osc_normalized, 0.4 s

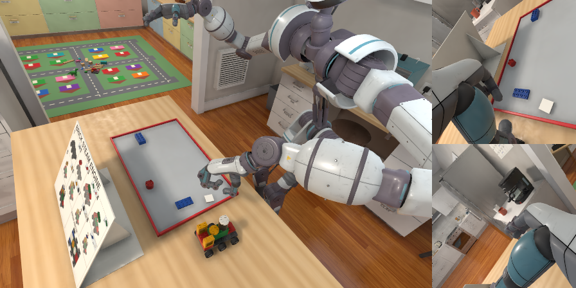R 628 -411 457, 53 81 -25, 82 -57 -8, 119, tips 21 -14 152, 30 130 154, 6 130 155. L 561 315 137, 16 15 -98, -83 55 -5, 24, tips 24 -27 133, 25 -88 135, 9 -55 93. Base. Camera 766 741 783, -29 -68 -67, -95 30 10

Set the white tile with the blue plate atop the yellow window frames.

[0.000, 0.000, 0.000, 0.000, 0.000, 0.000, -1.00, 0.000, 0.000, 0.000, 0.000, 0.000, 0.000, 0.000, 0.000, 0.000, -0.020, -0.282, -0.362, 0.035, 0.047, 0.700, 0.60, 0.000, 0.000, 0.000, 0.000, 0.000, 0.000, 0.000, 0.000, 0.000, 0.000, 0.000, 0.000]
